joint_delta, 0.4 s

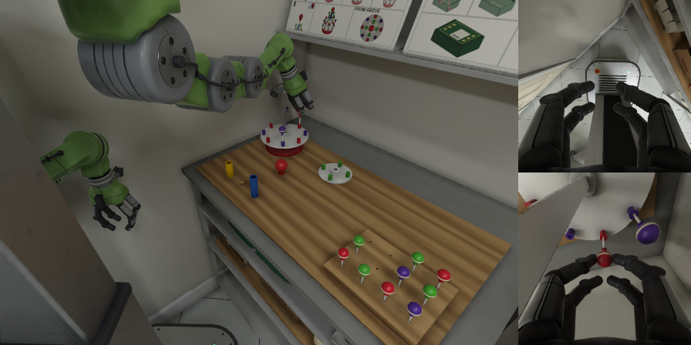R joints 18 59 5 31 135 93 113, 714 -479 141, 18 -37 -91, 92 39 2, 19, tips 18 -17 147, 18 18 146, -18 10 145, -18 -11 144. L joints -39 -58 60 99 44 -125 172, 241 70 25, 0 0 -100, 0 -100 0, 29, tips 18 23 147, 18 -22 146, -18 -22 146, -18 22 146. Torso joints 728. Base. Camera -320 -386 619, 80 7 -60, 5 -100 -6

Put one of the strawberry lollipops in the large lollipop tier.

R501491514509494516488504t500498500i500502500m500503500r500497500 L500500500500500500500501t500501500i500500501m500500501r500500501 B500500500
